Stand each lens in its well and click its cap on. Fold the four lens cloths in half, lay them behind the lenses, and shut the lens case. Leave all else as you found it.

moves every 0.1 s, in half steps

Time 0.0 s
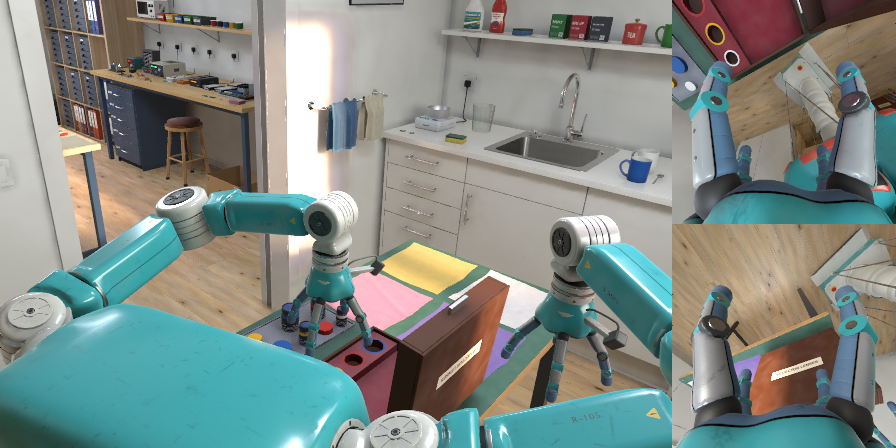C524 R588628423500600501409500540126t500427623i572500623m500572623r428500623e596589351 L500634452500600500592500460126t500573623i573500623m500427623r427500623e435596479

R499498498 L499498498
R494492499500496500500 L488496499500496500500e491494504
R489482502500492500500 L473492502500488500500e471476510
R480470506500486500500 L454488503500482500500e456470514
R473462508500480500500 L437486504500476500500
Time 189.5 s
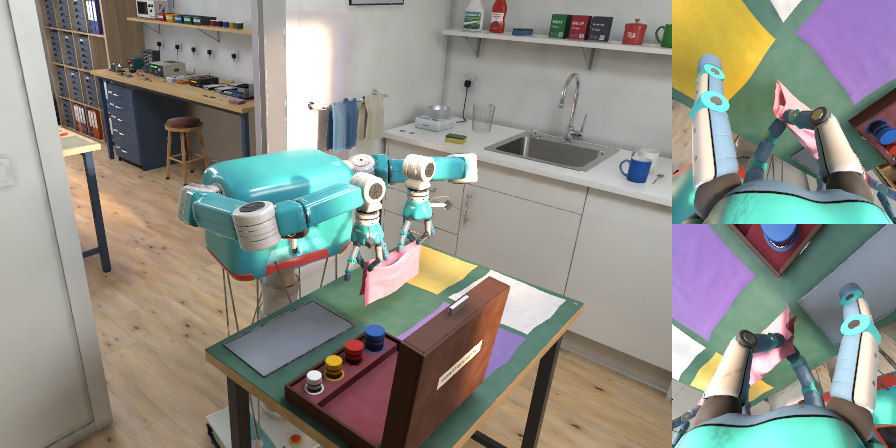C524 R525662560506600495428507569002t500492620i576500622m500507619r424500622e459620527 L561662599505600495573493432000t500508621i581500620m500494620r424500622e601627657

R501486469497498497500 L501486471497500495500e494476480
R501480453495498495500 L500480455495498495500e491476467
R504476441494498492500 L499476444493498494500
R505474435492498492500 L500476438492498492500e486474456
R503476435492498492500 L500478438492496492500e482470455
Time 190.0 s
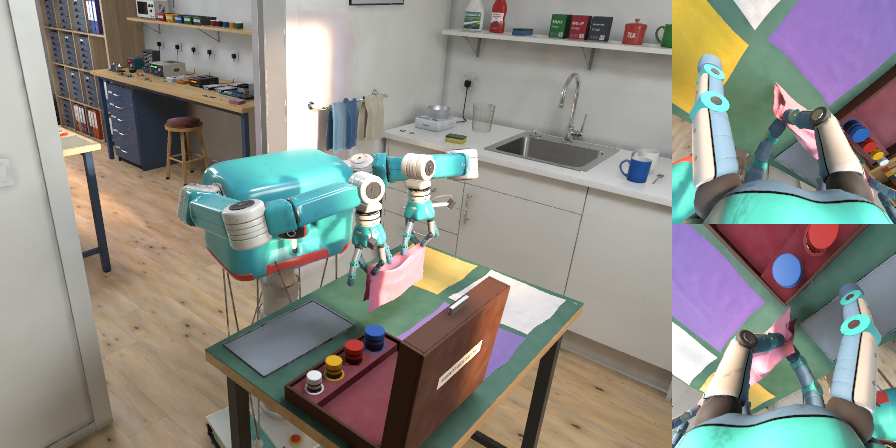C524 R526657545511599490427515566002t500492620i576500622m500507619r424500622e454618524 L562657585511599490573485433000t500508621i581500620m500494620r424500622e599620648

R503478435494498492500 L500478438494496492500
R503482435494498492500 L500482438494498492500
R501488436492498492500 L501486436492500492500
R499490436492500492500 L498490438492500492500
R499494436492500492500 L498492438492500492500
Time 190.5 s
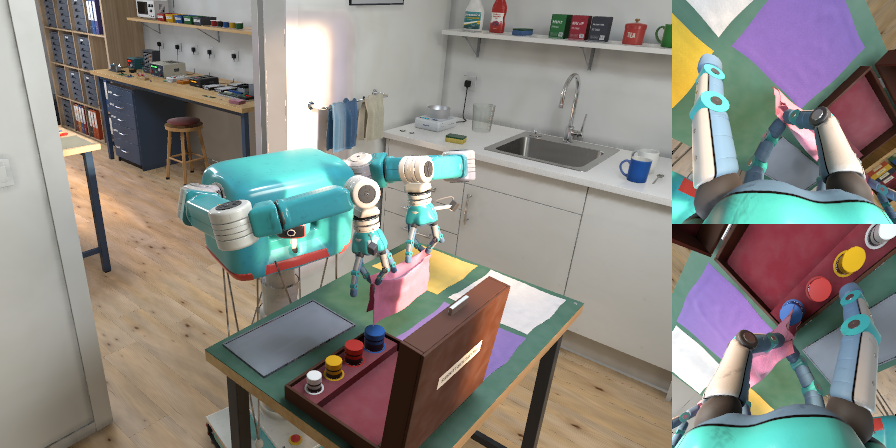C524 R527653527519597484427525564002t500492620i576500622m500507619r424500622e448617520 L562653567518597484573476436000t500508621i581500620m500494620r424500622e593617635

R499498434494500492500 L499496436492500492500
R497498434492500492500 L497498434492500492500
R495496433492500492500t500503499 L495498433492500492500
R494496431492500492500 L493498433492500490500
R496498431492500492500 L494498431492500490500
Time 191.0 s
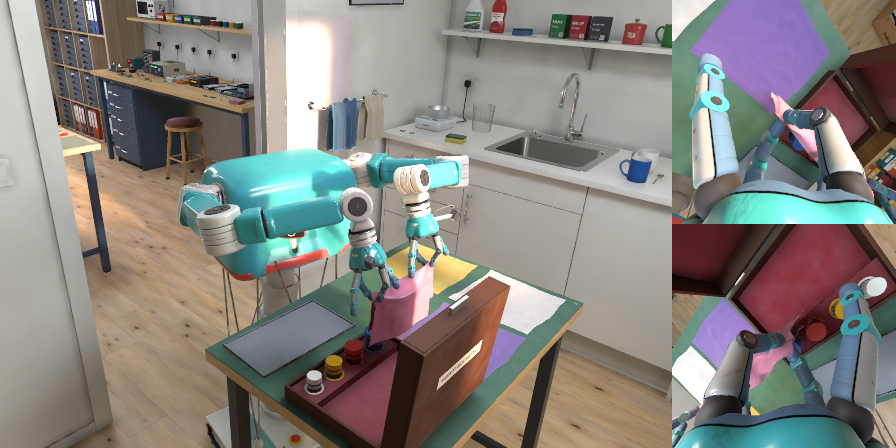C524 R527654508526594477429535562001t500492621i576500622m500507619r424500622e442619517 L562653548526594477570466438000t500508621i581500620m500494620r424500622e586617622

R495498433492500490500m500496499 L494498431492500492500
R493498433492500490500 L495496433490500491500
R493496433492500492500m500495498 L495496435490500489500
R495496435492500492500t500504498 L495498433492500490500
R497498436492500490500 L495498433492500492500
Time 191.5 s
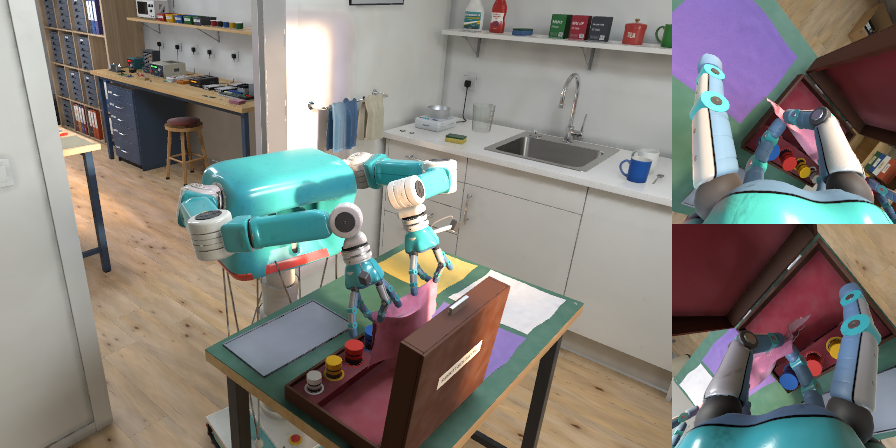C524 R526654489533589470433545559001t500492621i576500622m500506620r424500622e438621515 L561654529533590471567456441000t500508621i581500620m500494620r424500622e575617610

R497498436492500490500 L497498436492500492500
R498498438492500492500m500495498 L498498440492500492500
R500500440492500492500 L499502442492500492500
R501512443492500492500 L502512441492500492500
R503524443494500492500 L504524441492502492500
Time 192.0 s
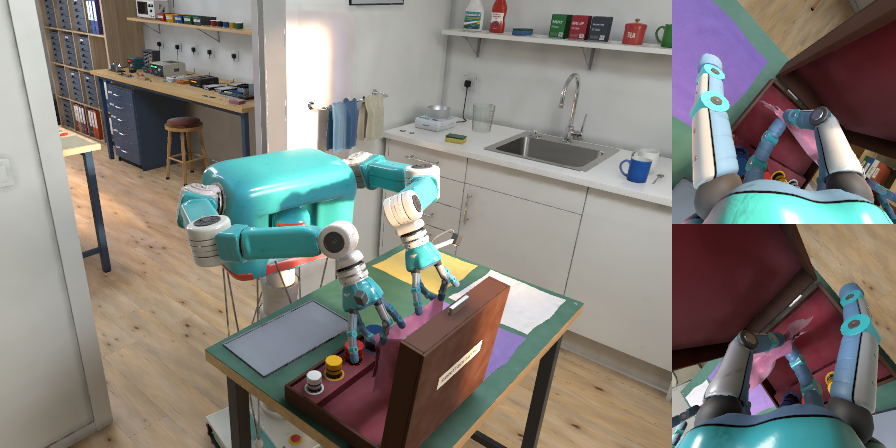C524 R526656471540584464436554555001t500491621i576500622m500506620r424500622e437624514 L562656511540585465564447444000t500508621i581500620m500494620r424500622e561619600

R503536443494500492500t500505498 L503534443494502492500
R504540448494500492500 L504540448494500492500
R503534460495500495500m500495497 L503534460493500494500
R502520474495500497500m500494497 L502522474495500495500
R502508490 L500508490
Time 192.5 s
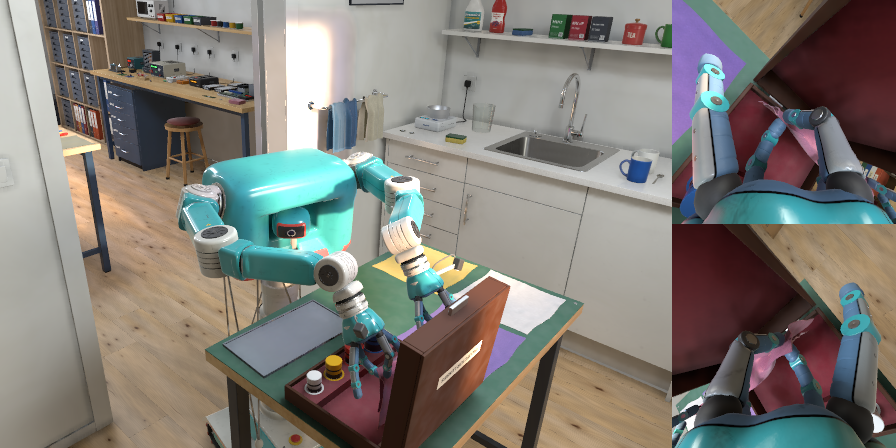C524 R528665460544581461439559553001t500492622i576500622m500506620r424500622e440630515 L563665500544581461560441446000t500508621i581500620m500494620r424500622e548626593

Rt500505497
L500496502
hold
hold
hold
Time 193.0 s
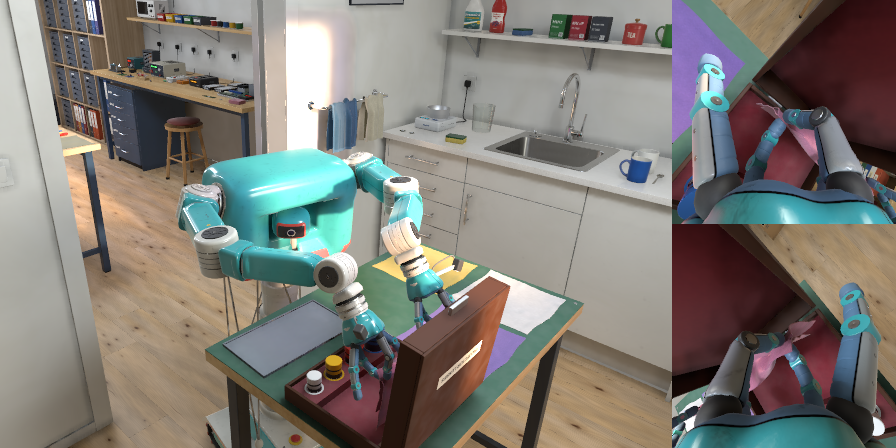C524 R528665460544581461439559553001t500492622i576500622m500506620r424500622e440630515 L563665500544581461560441446000t500508621i581500620m500494620r424500622e547626593

hold
hold
hold
hold
hold
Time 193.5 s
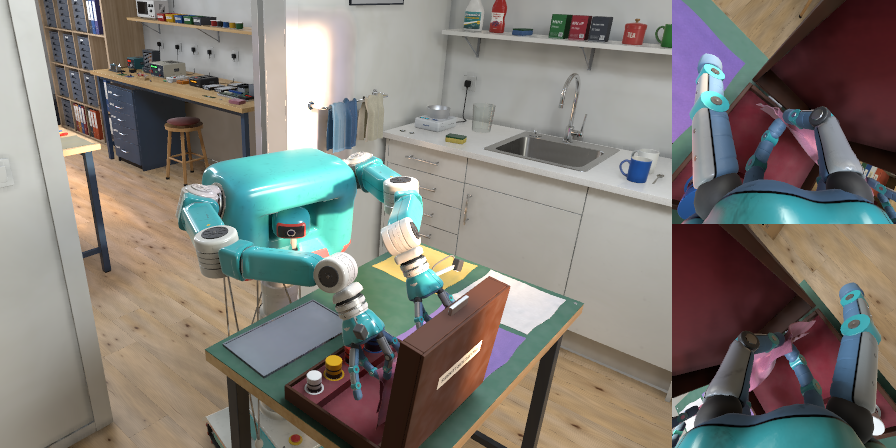C524 R528665460544581461439559553001t500492622i576500622m500506620r424500622e440630515 L563665500544581461560441446000t500508621i581500620m500494620r424500622e547626593

hold
hold
hold
R500502502 L500504502
R500510502 L500512502
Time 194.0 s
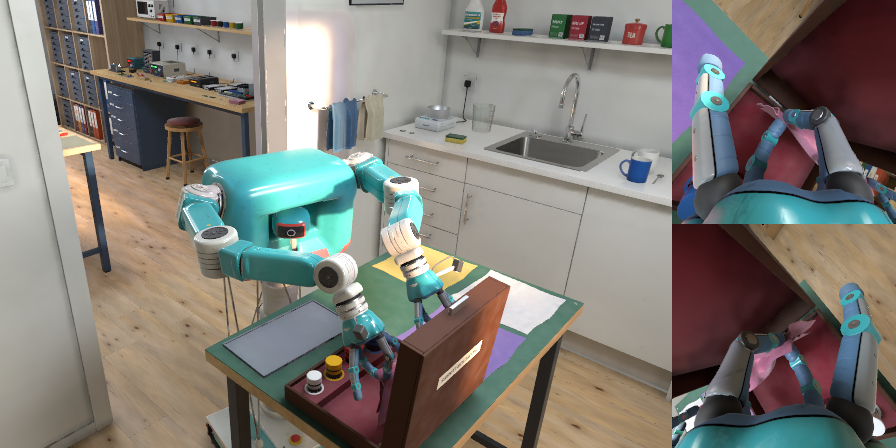C524 R528666460544581461439559553001t500492622i576500622m500506620r424500622e440631515 L563666500544581461560441446000t500508621i581500620m500494620r424500622e547626593

R500520502502500500500 L500520502
R499524504 L500524502501500502500
R501526504 L501526502
R499526504501500502500 L499526504501500502500
R499526504 L497524505501500502500
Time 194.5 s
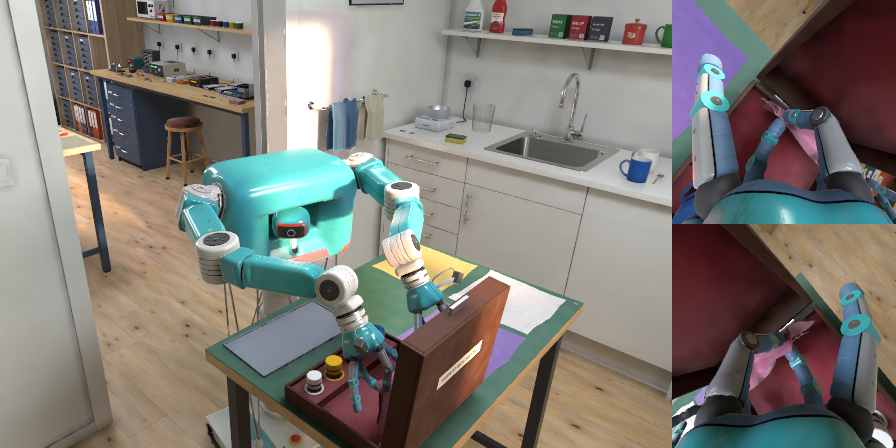C524 R528673460543582462438558554001t500492622i576500622m500506620r424500622e440634515 L563673500543582462561443446000t500508621i581500620m500494620r424500622e548630593

R496524507503500503500 L497524505501500502500
R492524508505500505500 L494524509503500505500
R489522510505500505500 L489522510505500505500
R489522512505500505500 L489520512507500506500
R485520513504500507500 L485522513506500508500
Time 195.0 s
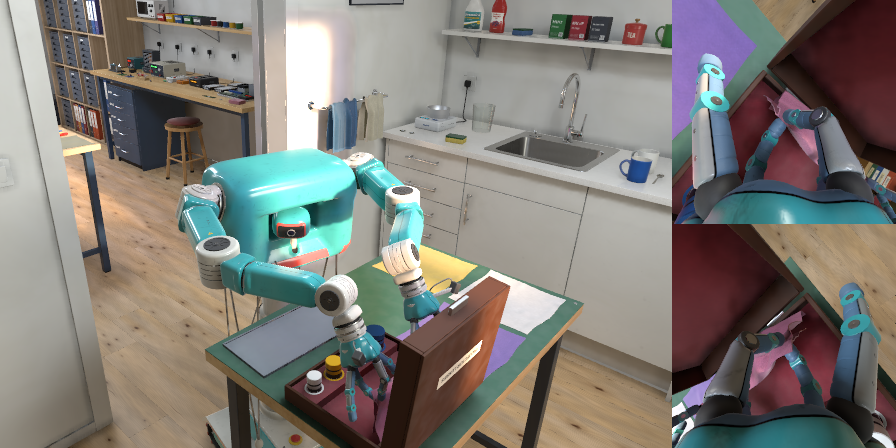C524 R526680462540585465436553556001t500492622i576500622m500506620r424500622e440637515 L561680502539585465564447444000t500508621i581500620m500494620r424500622e548633593

R487520513506500508500 L484522515506500508500
R487520513506500508500 L486520515507500506500
R487520513507500506500 L487518513505500505500
R485520513507500506500 L487520513504500507500
R484518515506500508500 L487520513506500508500
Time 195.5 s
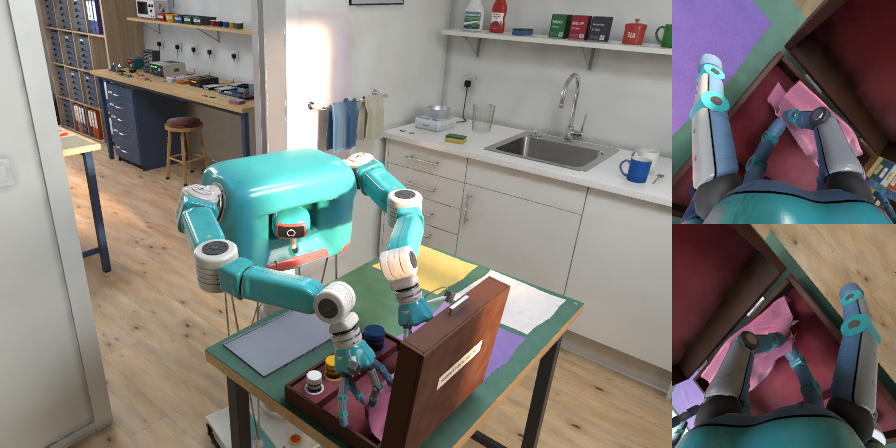C524 R522687466534590471433544559001t500492622i576500622m500506620r424500622e439639514 L557687506533589470567455441000t500508621i581500620m500494620r424500622e550636593

R486518515506500508500 L487518513506500508500
R484518515506500508500 L484518515506500508500
R484518515506500508500 L484518515506500508500
R485518513506500508500 L484518515506500508500
R484520515506500508500 L484518515506500508500
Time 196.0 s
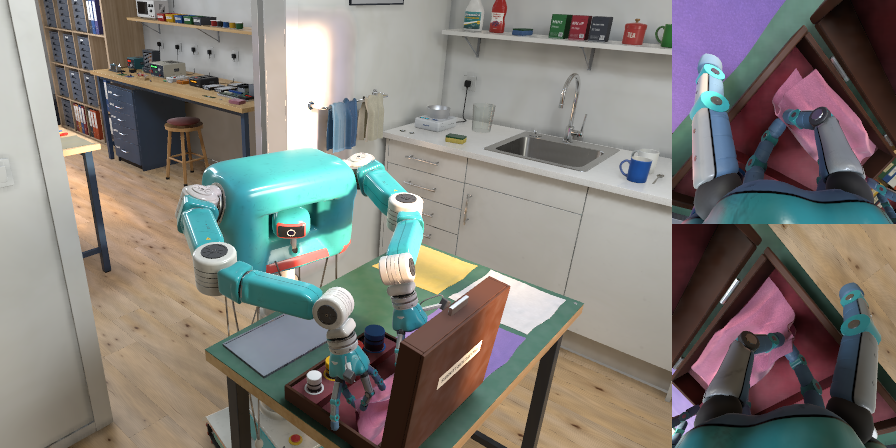C524 R518693469527593476430536562001t500492622i576500622m500506620r424500622e438641514 L553693509526593476570464438000t500508621i581500620m500494620r424500622e550639594

R486520515504500507500 L485518513506500508500
R487516513505500505500 L487518513507500506500
R489512510505500505500 L489514512505500505500
R492508506 L492510508
R497504505501500502500
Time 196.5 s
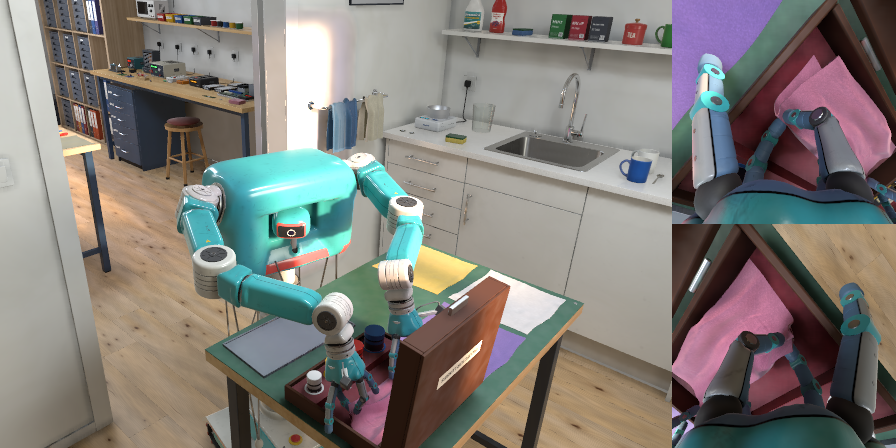C524 R515698472522595480428530563001t500492621i576500622m500506620r424500622e437643514 L550698512522595480572470437000t500508621i581500620m500494620r424500622e551641594

L500498502502500500500
hold
L498496501500500500500
hold
hold
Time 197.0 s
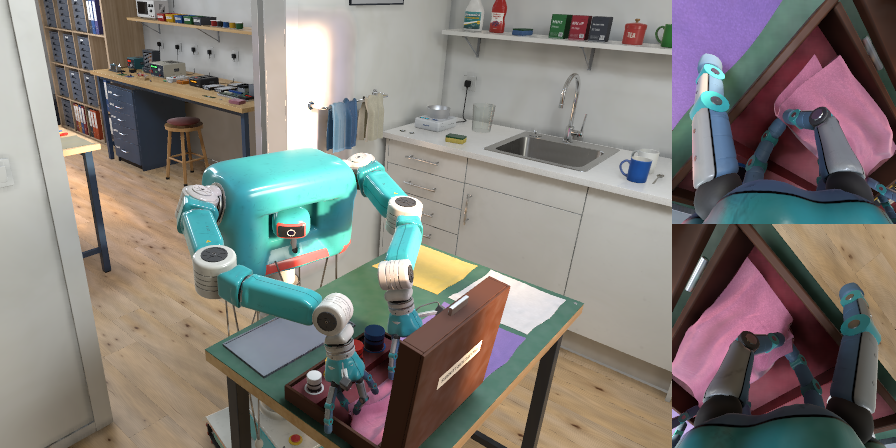C524 R515698472522596480428529563001t500492621i576500622m500506620r424500622e438643514 L550698512522596480572471437000t500508621i581500620m500494620r424500622e550641594

R502484499499500498500 L503486497498500500500
R505470495 L507472496499500498500
R508456492497500497500 L510456494497500497500
R510450492497500495500 L510450492497500495500
R510446494495500495500 L508446492495500495500
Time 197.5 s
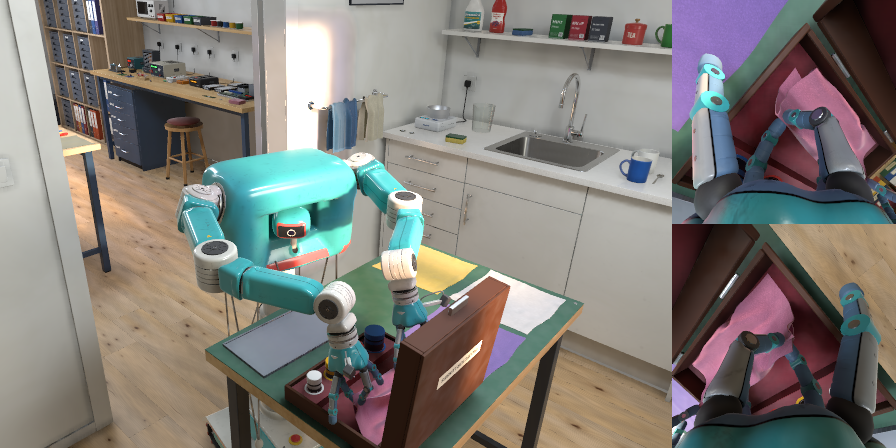C524 R517689470525594478429533562001t500492622i576500622m500506620r424500622e439639514 L553689510524595478571467437000t500508621i581500620m500494620r424500622e550637593

R506444493495500495500 L506446493495500495500
R506442493495500495500 L507442496493500494500
R505444495494500492500 L505444497494500492500
R505444497494500492500 L502444499496500493500
R502444499495500495500 L502444499495500495500
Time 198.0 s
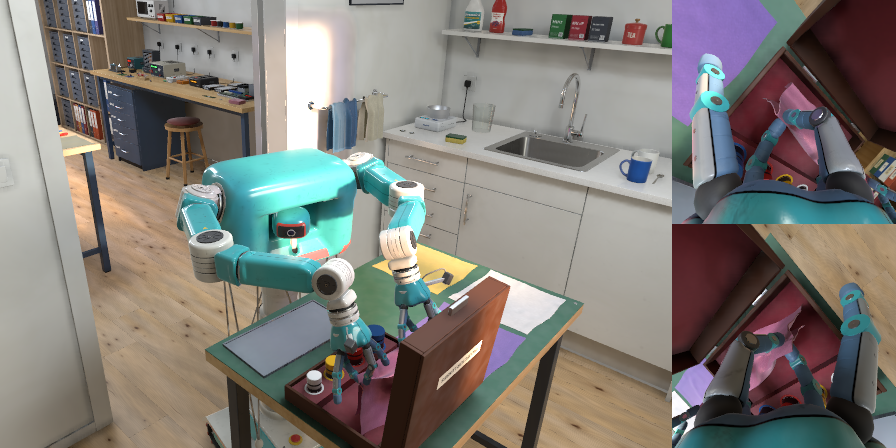C524 R519675468530592474431540560001t500492622i576500622m500506620r424500622e437632514 L554676508529592474569461439000t500508621i581500620m500494620r424500622e551629594

R500442500497500497500 L502442500
R500444502497500497500 L501444502497500497500
R500442502 L498444501
R500444502499500498500 L498444501499500498500
R500442502499500498500 L500442502499500498500
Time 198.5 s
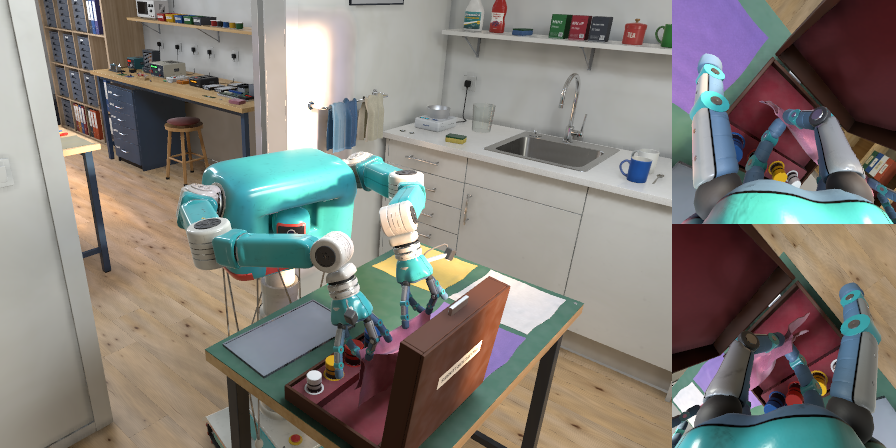C524 R519660468532590471432543559001t500492622i576500622m500506620r424500622e437625514 L554661508532590471568457440000t500508621i581500620m500494620r424500622e550621594

R498446501499500498500 L498444501499500498500
R498456501 L500456502
R498468500 L498470501
R500482500 L500484500
hold
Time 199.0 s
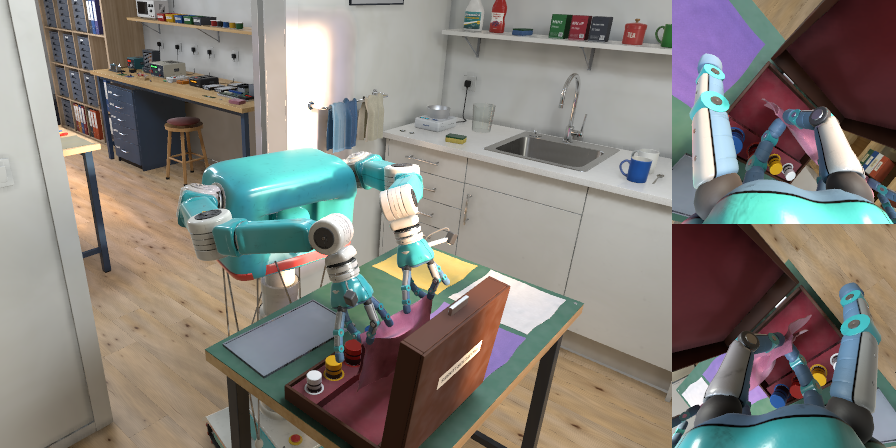C524 R519651468533590471433544559001t500492622i576500622m500506620r424500622e438620515 L554651508532590471567456440000t500508621i581500620m500494620r424500622e547616594

hold
hold
hold
hold
hold
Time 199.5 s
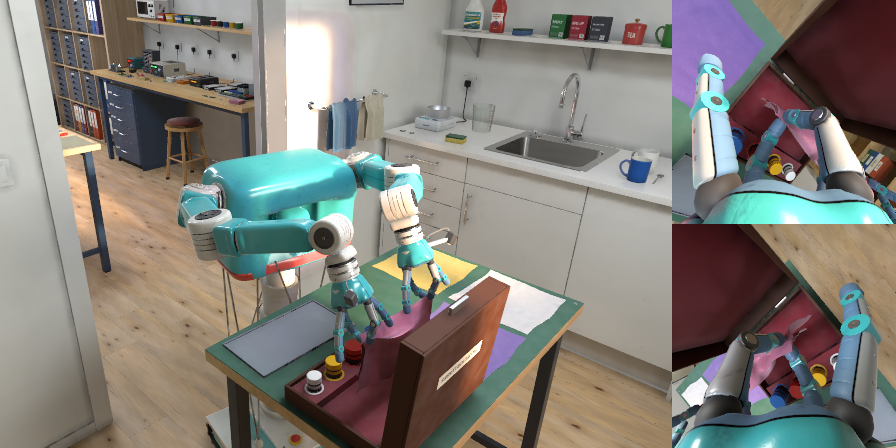C524 R519651468533590471433544559001t500492622i576500622m500506620r424500622e438620515 L554651508532590471567456440000t500508621i581500620m500494620r424500622e547616594

hold
hold
hold
hold
L498496501
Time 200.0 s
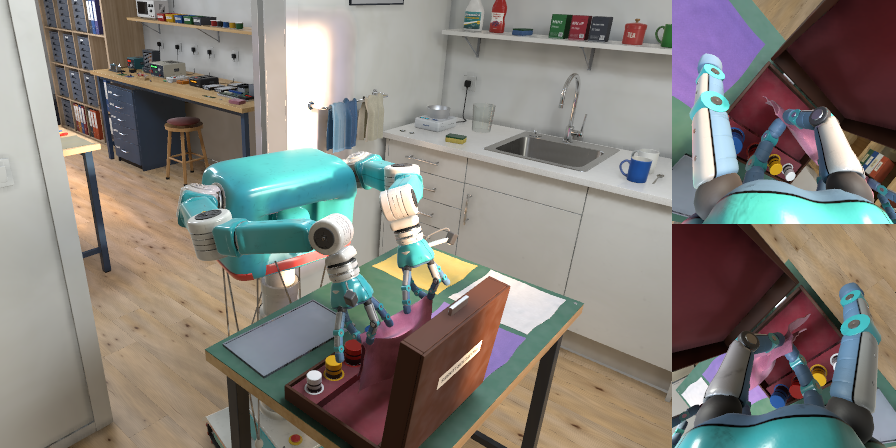C524 R519651468533590471433544559001t500492622i576500622m500506620r424500622e438620515 L554651508532590471567456440000t500508621i581500620m500494620r424500622e547616594

hold
hold
hold
hold
hold
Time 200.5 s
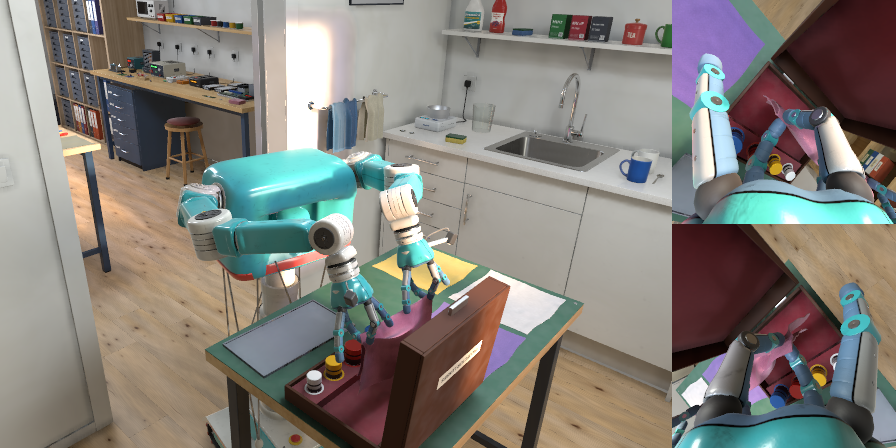C524 R519651468533590471433544559001t500492622i576500622m500506620r424500622e438620515 L554651508532590471567456440000t500508621i581500620m500494620r424500622e547616594

R503494513 L503494513
R506492526501500502500 L506492526501500502500
R512490538503500505500 L511492540503500505500
R514490546503500505500 L514492546503500505500
R513492548503500505500 L515490549503500503500
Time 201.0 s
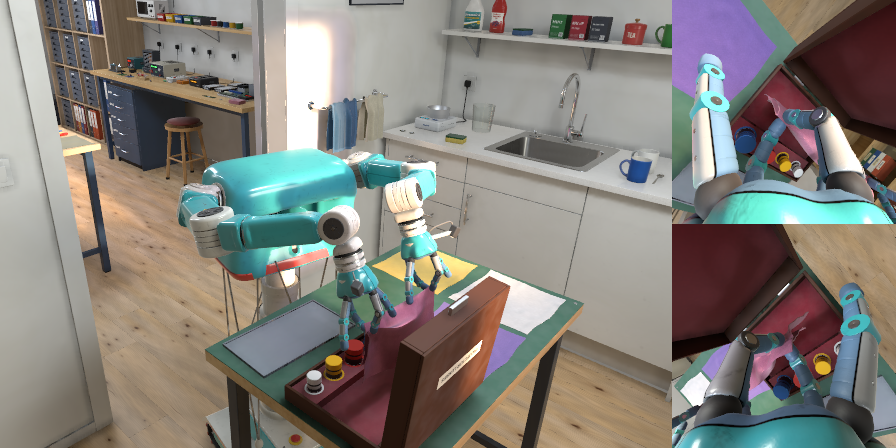C524 R521650475531591472431541560001t500492622i576500622m500506620r424500622e439619516 L557650515530591472568459440000t500508621i581500620m500494620r424500622e558615599

R513492548505500503500 L513492548505500503500
R515492549505500503500 L513492548505500505500
R515492549503500505500 L515494549505500505500
R513494548503500505500 L515494549505498505500
R513494548505500503500 L513494548503500505500
